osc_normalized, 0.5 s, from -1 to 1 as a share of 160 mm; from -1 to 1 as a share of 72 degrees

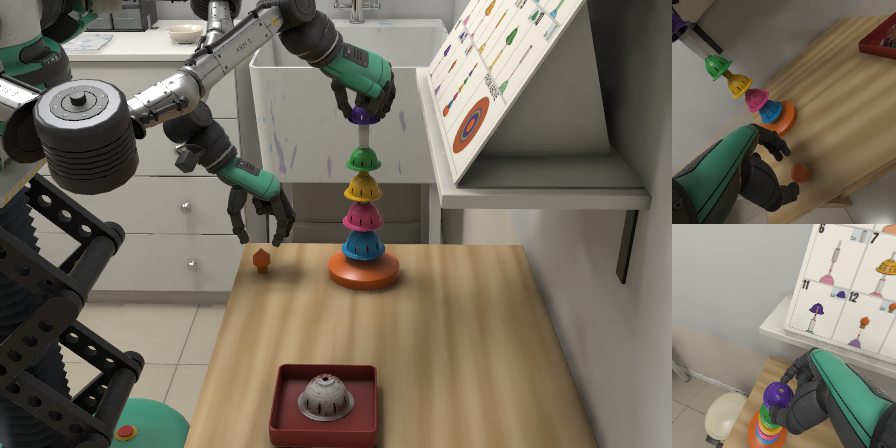R 589 5 286, 0 44 -90, 100 -1 0, 21, tips 15 22 124, 15 70 125, 7 45 62, -10 43 56, -22 42 51. L 417 10 67, 1 1 -100, -100 2 -1, 39, tips 15 -20 124, 23 -73 126, 6 -74 125, -10 -40 66, -21 -39 59. Base. Camera 590 -1102 653, -4 89 -45, 100 4 -1

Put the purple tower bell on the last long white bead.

[-0.002, 0.005, -0.039, 0.000, 0.000, 0.000, 0.87, 0.000, 0.000, 0.000, 0.000, 0.000, 0.000, 0.000, 0.000, 0.000, 0.000, 0.000, 0.000, 0.000, 0.000, 0.000, 0.000, 0.000, 0.000, 0.000, 0.000, 0.000, 0.19, 0.000, 0.000, 0.000, 0.000, 0.000, 0.000, 0.000, 0.000, 0.000, 0.000, 0.000, 0.000, 0.000, 0.000, 0.000, 0.000, 0.000, 0.000]
